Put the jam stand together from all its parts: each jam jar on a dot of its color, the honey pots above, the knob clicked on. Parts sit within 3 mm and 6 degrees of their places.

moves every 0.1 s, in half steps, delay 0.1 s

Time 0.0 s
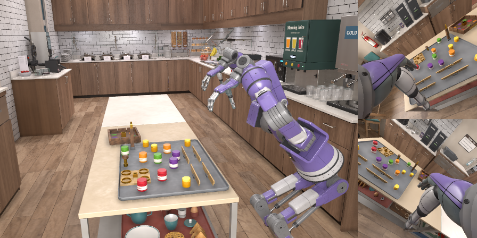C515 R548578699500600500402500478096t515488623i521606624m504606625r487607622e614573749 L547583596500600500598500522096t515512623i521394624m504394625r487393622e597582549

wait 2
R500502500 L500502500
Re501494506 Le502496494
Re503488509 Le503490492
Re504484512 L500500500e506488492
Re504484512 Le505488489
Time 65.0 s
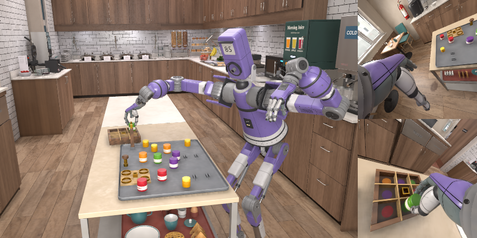C515 R422634710500600500407500538033t515523624i524571625m506572625r490542556e493580759 L598583557500600500575500566096t515512623i521394624m504394625r487393622e673582585

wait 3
R501508498
R499518497
R499530497
R500536500
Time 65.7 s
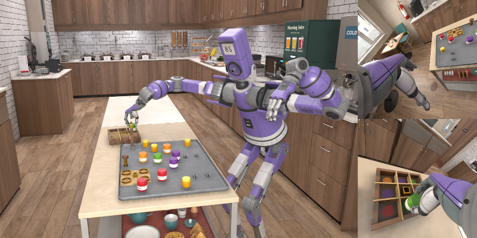C515 R422637709500600500407500538033t515523624i524571625m506572625r490542556e493581759 L598583557500600500575500566096t515512623i521394624m504394625r487393622e673582585

R502532501
R500522500t502516496i499491498m500492497r500501500
R500512500t501505499i500497499m500497499
R500506500t500499500i500501500m500501500r500499500
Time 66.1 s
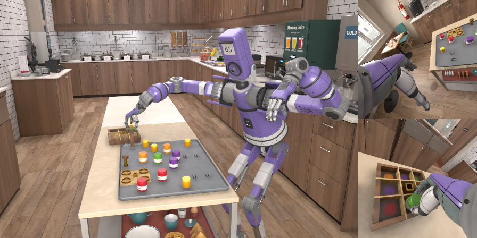C515 R422642709500600500407500538034t515523624i524571625m506572625r490543556e493582758 L598583557500600500575500566096t515512623i521394624m504394625r487393622e673582585

Rt500499500i500502500m500502500r500499500
Rt500499500i500502500m500502500
Rt500498500i500502500m500502500
Rt500494500i500505500m500505500r500500502
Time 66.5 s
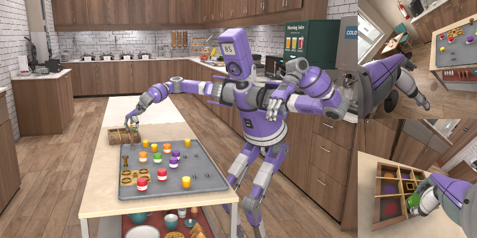C515 R422643709500600500407500538039t515520624i524574625m506574625r490542556e493582758 L598583557500600500575500566096t515512623i521394624m504394625r487393622e673582585

Ri500505500m500505500r500499505
Rr500498506
Rr500499506
R500498500r500500505
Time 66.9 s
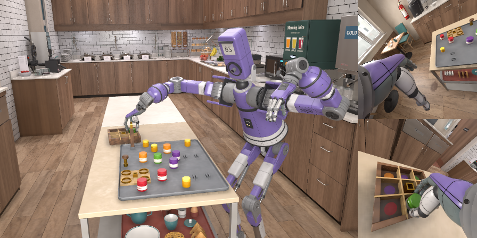C515 R422643709500600500407500538049t515515624i524578625m506579625r490540563e493582758 L598583557500600500575500566096t515512623i521394624m504394625r487393622e673582585

R500488500
R505476496t500498500i500502500m500501500r500500502
R513464485
R527458468t500499500m500501500
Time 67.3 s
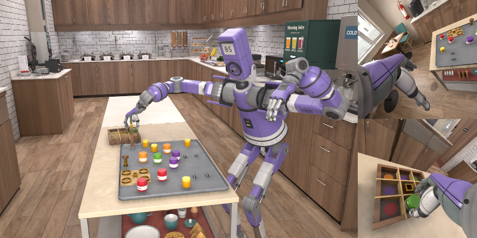C515 R423638708500600500407500538051t515514624i524580625m506580625r490540566e493581759 L598583557500600500575500566096t515512623i521394624m504394625r487393622e673582585

R547468445500492500500
R562478426502486501500e492484483
R571490417501486498500
R572494416501488498500
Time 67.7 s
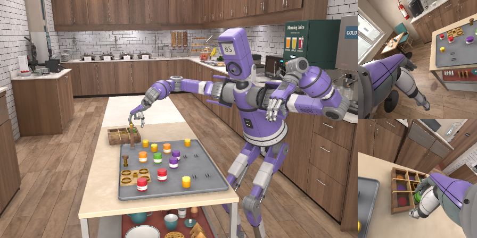C515 R435633694499600500405499531052t515513624i524580625m506580625r490540566e491578755 L598583557500600500575500566096t515512623i521394624m504394625r487393622e673582585

R571496417501488498500
R570494415498486499500e481478453
R571496417498486499500
R571496417500488500500
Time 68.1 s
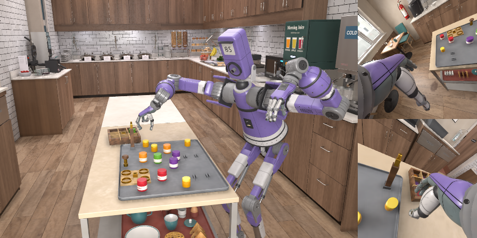C515 R452632675499600500402499520052t515513624i524580625m506580625r490540566e487574746 L598583557500600500575500566096t515512623i521394624m504394625r487393622e673582584

R571496417500488500500
R572496416499488497500
R572494416499488497500e485480422
R572496416498486499500e490476418
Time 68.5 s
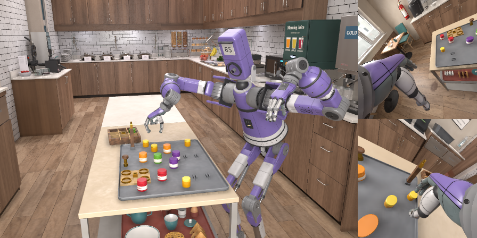C515 R465631659500600500401500513052t515513624i524580625m506580625r490540566e483571730 L598583557500600500575500566096t515512623i521394624m504394625r487393622e673582584

R567500420500484500500e495480419
R561508428500486500500e497494423
R545520448e499504437
R529528469
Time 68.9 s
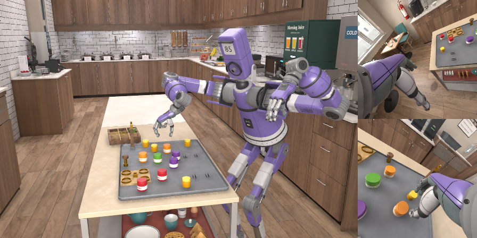C515 R479634644499600500400499504052t515513624i524580625m506580625r490540566e482569714 L598583557500600500575500566096t515512623i521394624m504394625r487393622e673582585

R513526485
R503520495
R499512502
R499506502
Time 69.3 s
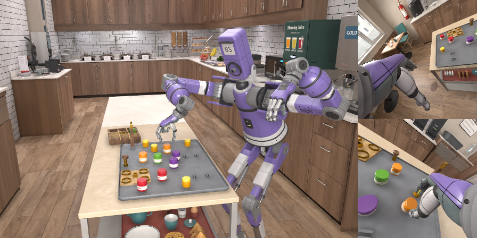C515 R479637643500600500400500504052t515513624i524580625m506580625r490540566e482571711 L598583557500600500575500566096t515512623i521394624m504394625r487393622e673582585

hold
hold
R500506500
R500516500
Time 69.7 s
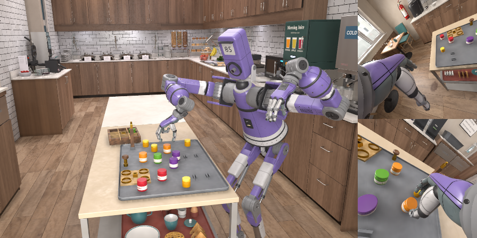C515 R479638643500600500400500504052t515513624i524580625m506580625r490540566e482571711 L598583557500600500575500566096t515512623i521394624m504394625r487393622e673582585

R498528499501498498500
R498534499t500503500i500497500m500497500
R500530500t500505500i500495500m500495500
R500520500t500505500i500495500m500495500
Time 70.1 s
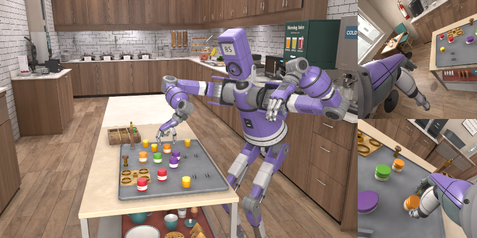C515 R479644642500600501400500503045t515517624i524577625m506576625r490540566e482575710 L598583557500600500575500566096t515512623i521394624m504394625r487393622e673582585

R500510500t500505500i500495500m500495500
Rt500504500i500495500m500495500
Rt500504500i500495500m500495500
Rt500504500i500495500m500498500
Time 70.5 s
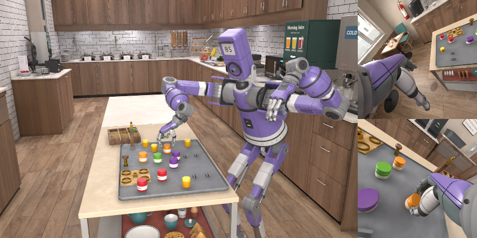C515 R479645642500600500400500504037t515520625i524572626m506572625r490540566e482576710 L598583557500600500575500566096t515512623i521394624m504394625r487393622e673582585

R500498500t500501500i499499500
R500490500t500508498i499496499m500496498r500500499
R499480502t501516496i499493498m500492497r500500497e502484504
R494460505t501521495i499490498m500490497e503476514
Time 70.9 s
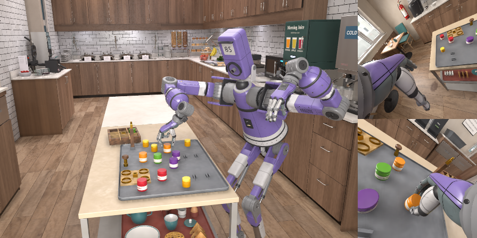C515 R479643643500600500400500503035t515521624i524571625m506571625r490540565e482574711 L598583557500600500575500566096t515512623i521394624m504394625r487393622e673582585

R485444512r500500497e503472528
R464440531500504500500i499490498m500490497r500500497e503474548
R443446551500510500500e504482565
R428466563500512500500t502520495r500500497e504496575
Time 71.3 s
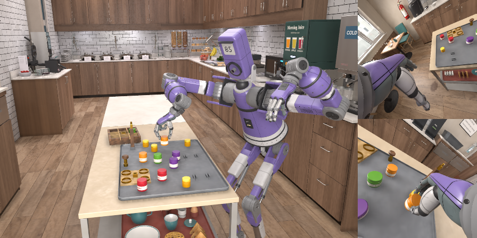C515 R472632649500600500400500507034t515522624i524570625m507571625r490540561e482569720 L598583557500600500575500566096t515512623i521394624m504394625r487393622e673582585

R422482568500512500500e507502575
R417492569500512500500m499490497r500501497
R413492567500512500500
R412496561500512500500
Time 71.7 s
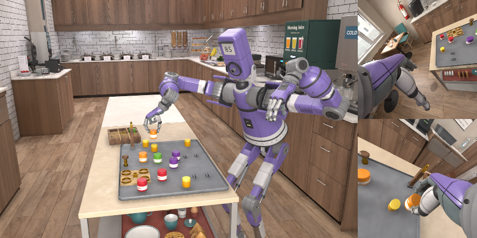C515 R455629663501600500401501515034t515522624i524570625m506571625r490541557e484571734 L598583557500600500575500566096t515512623i521394624m504394625r487393622e673582585

R413496557501512503500r500501499
R408496553501512503500e506504523
R405494551500512500500e504500512
R404494546500512500500r499501499
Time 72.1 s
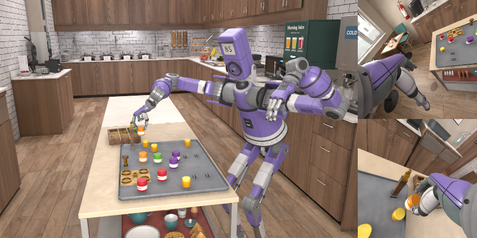C515 R436628674501600500403501524034t515522624i524570625m506571625r490542557e485573740 L598583557500600500575500566096t515512623i521394624m504394625r487393622e673582585

R400494543501512503500
R399494538501512503500
R400496533499512502500e488498461
R404500527499512502500
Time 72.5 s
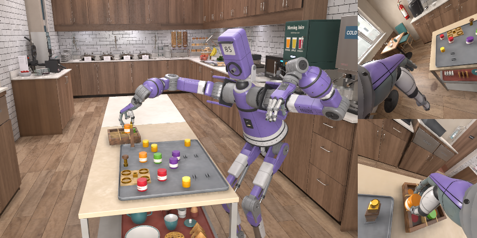C515 R414628683501600500405501532034t515522624i524570625m506571625r489543556e484574735 L598583557500600500575500566096t515512623i521394624m504394625r487393622e673582585

R411504524501512503500
R433516517501508503500
R457526510
R481526504
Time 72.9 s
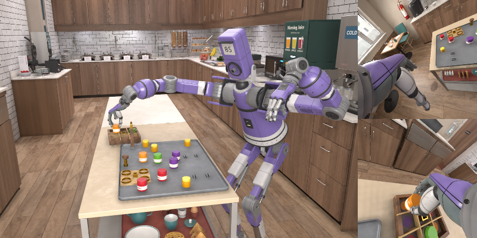C515 R399631687501600500407501538033t515522624i524570625m506571625r489543556e482576726 L598583557500600500575500566096t515512623i521394624m504394625r487393622e673582585

R496520499
R499512497
hold
hold
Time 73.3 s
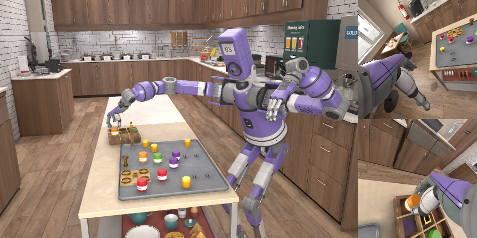C515 R399634687500600500407500538033t515522624i524570625m506571625r489543556e481578725 L598583557500600500575500566096t515512623i521394624m504394625r487393622e673582585

R501500498
hold
hold
R500508500
R497518501498500499500
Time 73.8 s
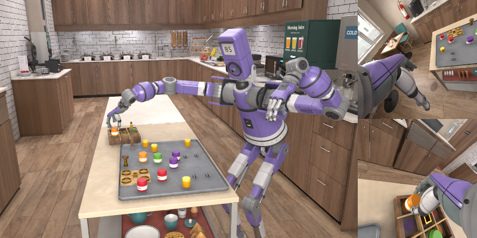C515 R399634687500600500407500538033t515522624i524570625m506571625r489543556e481578725 L598583557500600500575500566096t515512623i521394624m504394625r487393622e673582585

R497532501
R500538500
R500534500
R500522500t501515497i498492498m500493498
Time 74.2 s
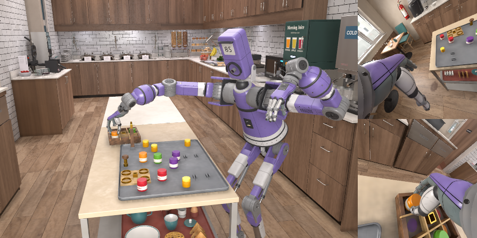C515 R399642687501600499407501538034t515522624i524570625m506571625r489543556e481581724 L598583557500600500575500566096t515512623i521394624m504394625r487393622e673582585

R501512498t500505499i499497499m500497499
R500506500t500499500i500501500m500501500
Rt500499500i501501500
Rt500499500i501502500m500502500
Rt500498500i500503500m500503500
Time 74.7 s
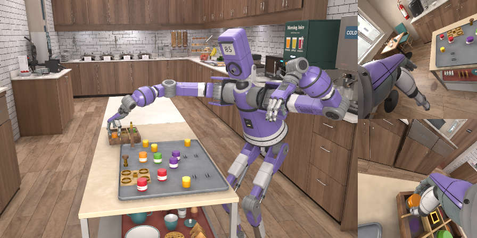C515 R399643687500600499407501538039t515519624i525573625m506573625r489543556e481582724 L598583557500600500575500566096t515512623i521394624m504394625r487393622e673582585

Rt500495500i500507500m500506500r500499502
Rt500494500i499506500r500499505
Rt500496500r501497506
R500498500t500499500r501498507
R500490500m500501500
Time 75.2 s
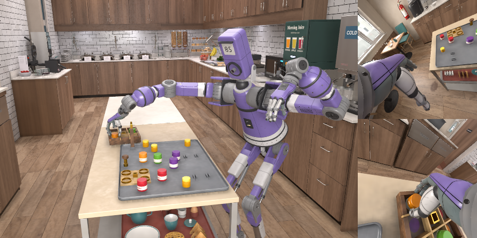C515 R399643687500600499407501538049t515514624i524579625m506578625r490540562e481582724 L598583557500600500575500566096t515512623i521394624m504394625r487393622e673582585

R501480498t500499500i500502500m500502500r500500503e502484501
R503460495r500500502
R505442486
R515440464
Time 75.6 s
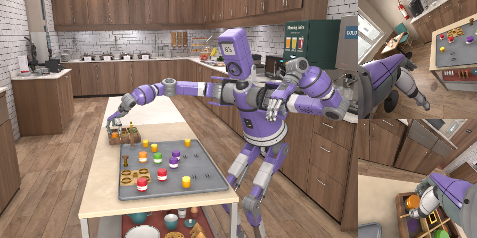C515 R399637686500600499407501538051t515514624i524580625m506580625r490540565e481578724 L598583557500600500575500566096t515512623i521394624m504394625r487393622e673582585

R525446435
R534466414500498500500
R539486403500496500500e502484448
R543500401501496498500
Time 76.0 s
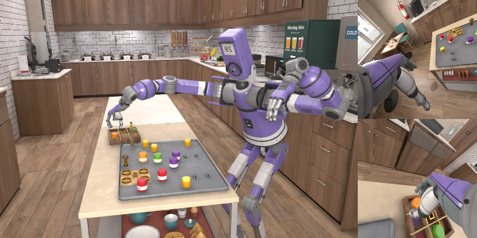C515 R406628670500600499407501536052t515514624i524580625m506580625r490540566e481574717 L598583557500600500575500566096t515512623i521394624m504394625r487393622e673582585

R546502401501496498500
R550504406
R554504406500498500500
R559504410500496500500e512494447
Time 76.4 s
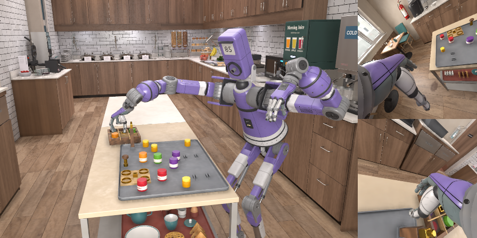C515 R415628652501600500406501535052t515514624i524580625m506580625r490540566e483574704 L598583557500600500575500566096t515512623i521394624m504394625r487393622e673582585

R563506415e513492449
R567504415500496500500e514492447
R568504421
R572502423500498500500
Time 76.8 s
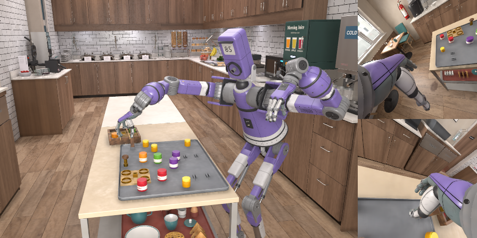C515 R428629634500600500405500532052t515513624i524580625m506580625r490540566e485573693 L598583557500600500575500566096t515512623i521394624m504394625r487393622e673582585

R575506425500496500500
R576510428
R570514436500496500500e519502450
R549522453e519504462
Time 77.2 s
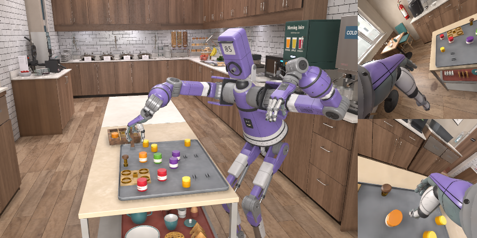C515 R444631618500600500405500530052t515513624i524580625m506580625r490540566e490573683 L598583557500600500575500566096t515512623i521394624m504394625r487393622e673582585

R530530470
R513528487
R504522498
R499512502
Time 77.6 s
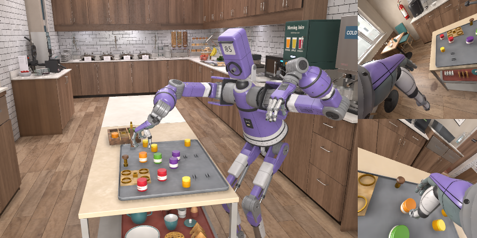C515 R450636613500600500404500530052t515513624i524580625m506580625r490540566e491576679 L598583557500600500575500566096t515512623i521394624m504394625r487393622e673582585

R499508502
hold
hold
hold
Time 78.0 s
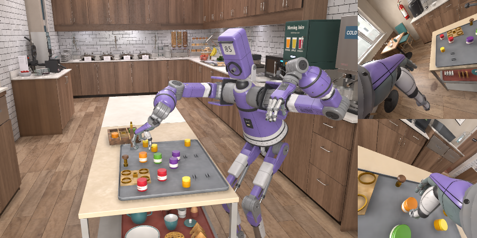C515 R450638613500600500404500530052t515513624i524580625m506580625r490540566e491576679 L598583557500600500575500566096t515512623i521394624m504394625r487393622e673582585

R500506500
R500514500
R501526498
R501534498502502501500t500503500i500497500m500497500
R500530500t500506500i500495500m500495500
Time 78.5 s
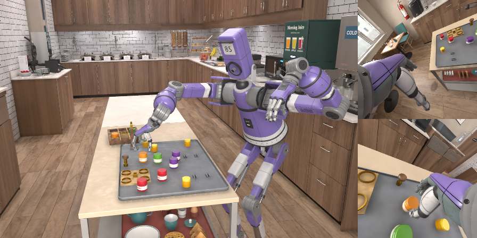C515 R450641613500600500404500530052t515514624i524580625m506580625r490540566e491579678 L598583557500600500575500566096t515512623i521394624m504394625r487393622e673582585

R500522500500500500500i500495500
Rt500505500i500495500m500495500
Rt500504500i500495500m500495500
Rt500504500i500495500m500495500
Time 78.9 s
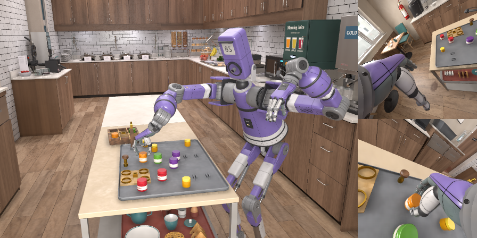C515 R450645613500600500405500530038t515520624i524573625m506573625r490540566e491581678 L598583557500600500575500566096t515512623i521394624m504394625r487393622e673582585

Rt500504500i500495500m501500500
Rt500504499i500498499m500498499
R500492500t501511498i499495499m500495499r500501498
R502478501t502517496i499492498m499491497r500500497
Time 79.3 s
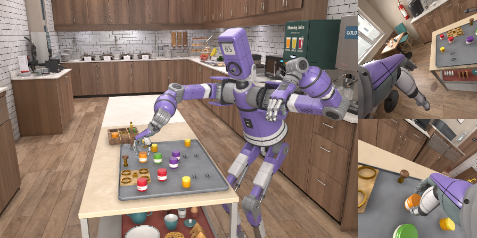C515 R450645613500600500405500530036t515521624i524572625m506572625r490540566e491581678 L598583557500600500575500566096t515512623i521394624m504394625r487393622e673582585

R502456508t501513497i499494499m500493498
R501442523t501514497i499493499m500492498r500500497e489460527
R501442552t501515497i499492499r500500497e479454556 Le499500502
R504450580500502500500t501517496i499491498m500491497e471456585
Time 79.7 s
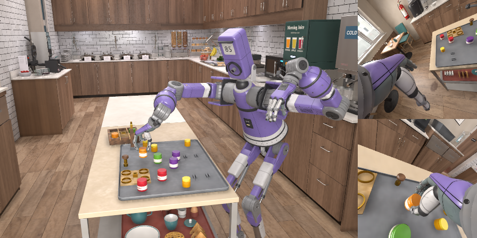C515 R450634618500600500405500530035t515522624i524571625m506572625r490540562e489573684 L598583557500600500575500566096t515512623i521394624m504394625r487393622e673582585

R503468599t501519496i499490498m500490497r500500497
R505484607501502498500t501520495
R503492609501502498500r500501497
R500496611501504498500e488492606
